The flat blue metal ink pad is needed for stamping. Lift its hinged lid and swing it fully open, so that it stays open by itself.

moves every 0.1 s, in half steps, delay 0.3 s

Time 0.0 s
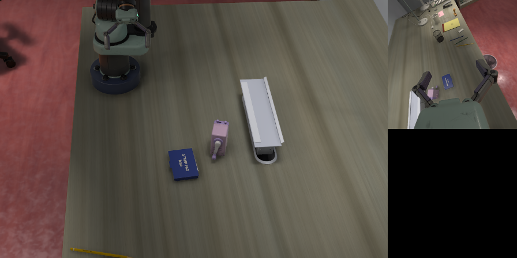C545 R463724553505557418400507498092e446680658

hold
R503506500
R509518498
R519538499503498500500
R531562495503496500500
R542584493506494501500
R550604493507494502500
R554614492508492501500
R557620493508492501500
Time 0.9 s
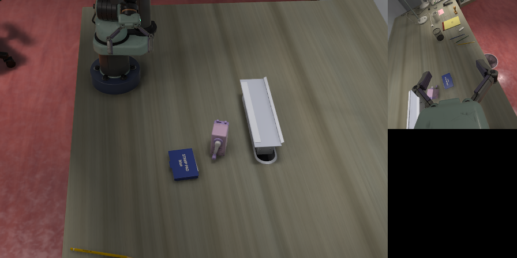C545 R466728552506558419400507497092e446680656

R558624492507492500500
R560624490506492501500
R560624490506492501500
R557624490507492502500
R556624488508492501500
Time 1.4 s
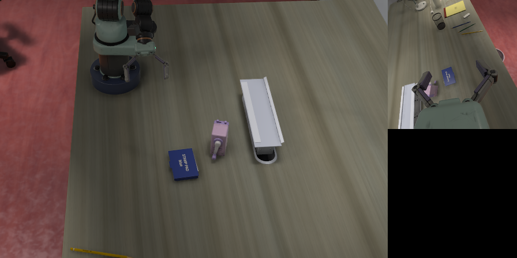C545 R476751550509562422400506493092e445678635

R555626487508492501500
R554626485507492500500
R551626485506492501500
R547622483506492501500
R541618482506492501500
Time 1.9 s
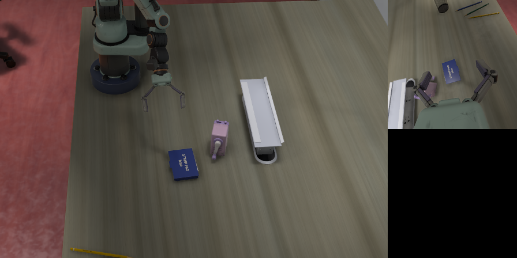C545 R488776548513566426401506488092e451688604

R536606481506494501500e533592433
R529592481506494501500
R520572483
R512552486503496500500
R506532491
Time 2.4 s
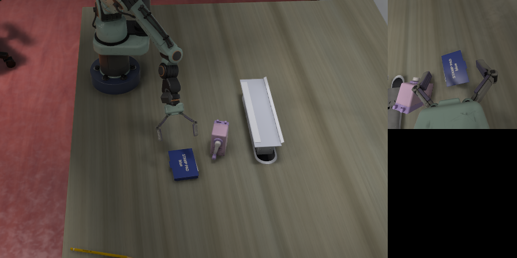C545 R497800544516569429402506483092e461707585

hold
hold
hold
hold
R500512497
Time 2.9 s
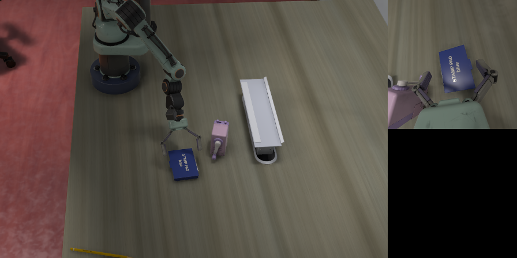C545 R500811541518570431402506481092e463716580

R502524496
R502534493
R501536492
R501530492
R501524492
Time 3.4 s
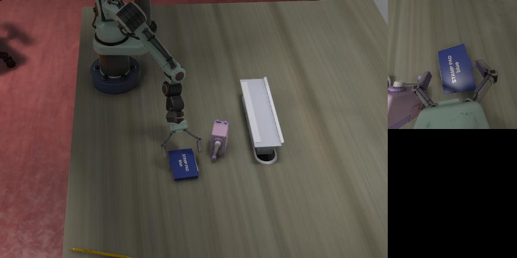C545 R500813541518570431402506481092e464718579

hold
hold
R502502499
R502500499500500500470
hold
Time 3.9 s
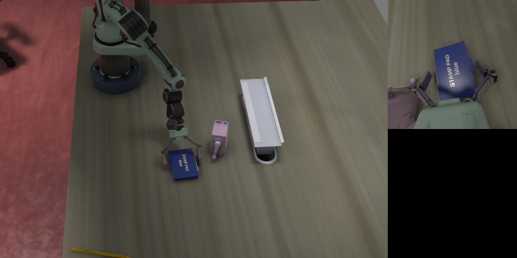C545 R500818539518570431402506481092e465723577

R500500500
hold
hold
hold
R498506501501500502500
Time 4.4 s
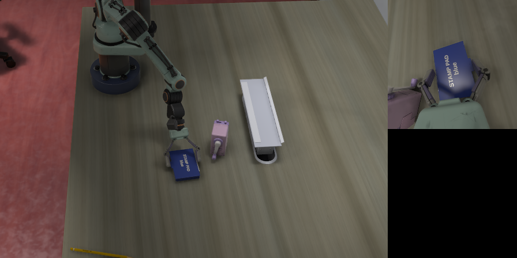C545 R501818539518570431402506481078e465723577

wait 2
R498510501501500502500
R497516500
R494520499
R490524500501500502500
R489524498
R487524500
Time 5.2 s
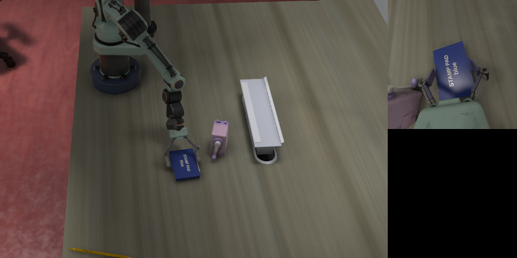C545 R501818539519570431402508481077e465723577

R486522498503500510500
R484520499502500513500
R484518499502500516500
R486518501500502517500
R487518500500502517500
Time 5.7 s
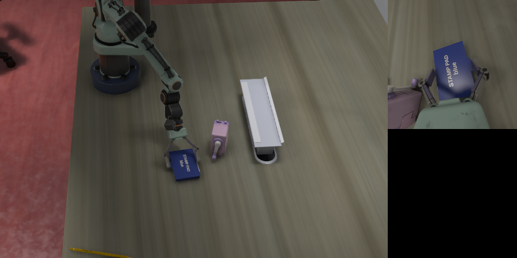C545 R501818539521569431403510480077e464723576

R487518500500502517500
R487518500500500517500
R488518501500500517500
R487518500500500520500e514516499
R488516501499502523500
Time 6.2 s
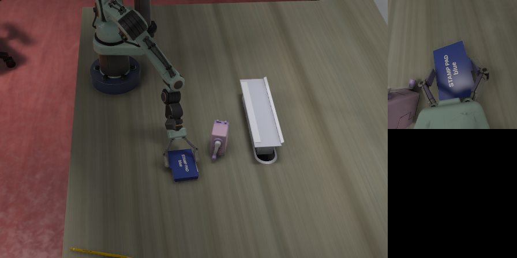C545 R500818539518570430402505480077e465723577

R488516501498502524500
R488516501499502526500
R487516500499500528500
R487514500498500531500
R486514501497500532500
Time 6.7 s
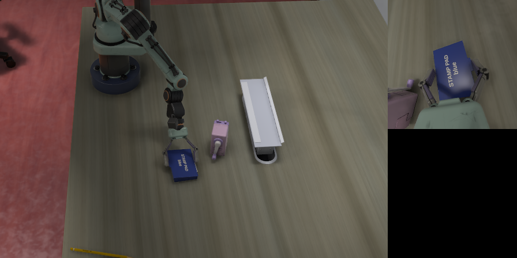C545 R499817539513570429402499480077e467723578

R488514501497500532500
R488514501498500534500
R490514503498500534500
R490514503498502534500
R488514501498502534500
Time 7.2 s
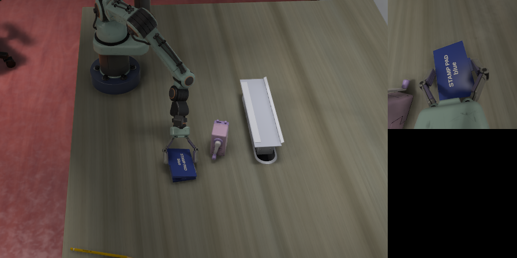C545 R498816538504569427403485481077e471723580

R488516501498502534500
R488516501497500532500
R491516502498500531500
R492516503498500531500
R491516502499502533500
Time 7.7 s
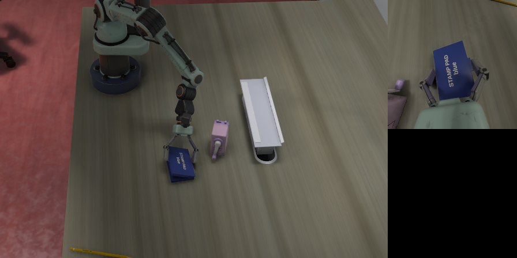C545 R498814538492566425407468482077e477724583

R490516503498502534500
R490516503498502534500
R492516503498500531500e542532523
R492518503498500531500e545532527
R492518503498500531500e543532528
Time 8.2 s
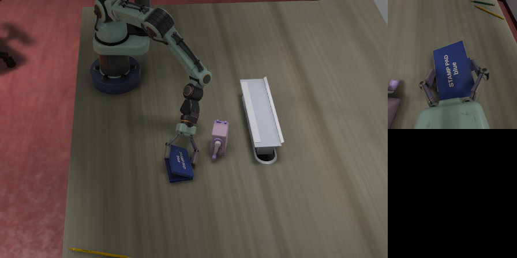C545 R498813538482561423413453484077e483727586

R494518502498500531500e542536526
R492518503498500531500e539536526
R492518503499500526500e535534524
R492518503501500522500e528528521
R495512504502500513500e520514517
